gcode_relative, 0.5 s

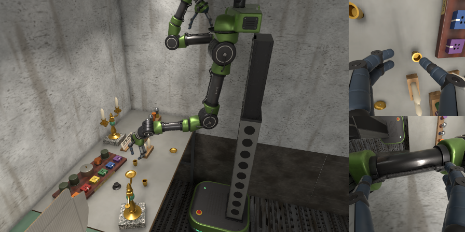R 270 -208 1615, 0 0 -100, 100 0 0, 126, tips 0 -75 146, 12 74 147, -12 74 147. L 539 348 928, 12 8 -99, 96 -28 10, 45, tips 0 32 146, 12 -31 146, -12 -30 147. Base. Camera -22 1383 1854, 25 -83 -49, -96 -28 -1

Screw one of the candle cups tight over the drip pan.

T2 G91 G1 X22.8 Y-22.9 Z-31.7 A-2.4 B4.4 C1.2 S45.1
